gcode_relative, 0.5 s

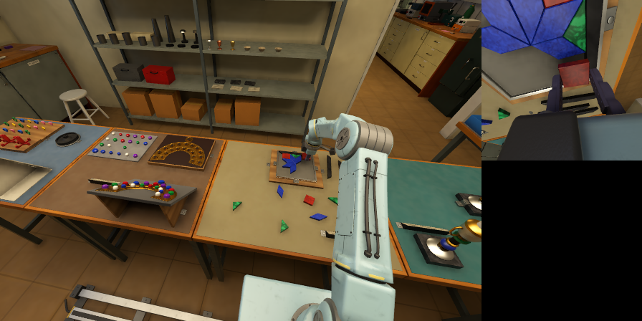R 734 -14 57, 13 -1 -99, 99 0 13, 38. Base. Camera 20 198 703, 70 12 -71, 17 -99 0

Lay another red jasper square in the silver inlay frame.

G91 G1 X2.5 Y1.0 Z-14.1 A0.0 B0.0 C0.0 S0.5
